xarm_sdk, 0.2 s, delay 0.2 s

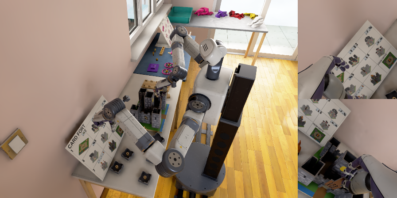R 344 43 215, 3 0 -100, 98 21 3, 0, tips 15 39 124, 24 54 125, 7 54 125, -10 43 56, -22 42 50. L 463 479 297, 0 0 -100, -99 13 0, 74, tips 15 -3 124, 24 -91 126, 7 -91 125, -10 -40 66, -21 -39 59. Base. Camera -45 977 1060, 35 -67 -65, -90 -44 -2
right.set_servo_cartesian([343.6, 43.4, 215.0, 178.6, 0.2, 102.3])
right.set_gripper_position(0)
right.move_thumb(14.8, 39.2, 124.5)
right.move_index(23.9, 54.1, 125.3)
right.move_middle(6.6, 53.6, 125.3)
right.move_ring(-10.1, 43.1, 55.7)
right.move_little(-22.0, 41.8, 50.4)
left.set_servo_cartesian([462.6, 479.1, 296.8, -179.9, 0.1, -97.7])
left.set_gripper_position(653)
left.move_thumb(15.0, -2.6, 124.3)
left.move_index(23.5, -91.3, 125.5)
left.move_middle(6.6, -91.3, 125.4)
left.move_ring(-9.7, -39.7, 66.1)
left.move_little(-21.4, -38.7, 59.2)
base.move(0.0, 0.0, 0.0)

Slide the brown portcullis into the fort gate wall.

right.set_servo_cartesian([346.1, 44.0, 205.6, 178.8, 0.4, 102.5])
right.move_thumb(15.8, 49.6, 121.1)
right.move_index(22.8, 49.3, 123.6)
right.move_middle(6.0, 47.8, 122.6)
right.move_ring(-10.2, 43.4, 55.6)
right.move_little(-21.6, 41.9, 50.4)
left.set_servo_cartesian([462.5, 479.2, 296.7, -179.9, 0.1, -97.7])
left.set_gripper_position(652)
left.move_thumb(15.1, -2.3, 124.2)
left.move_index(23.5, -91.5, 125.5)
left.move_middle(6.6, -91.5, 125.5)
left.move_ring(-9.7, -39.7, 66.2)
left.move_little(-21.3, -38.8, 59.1)
base.move(0.0, -0.1, 0.0)
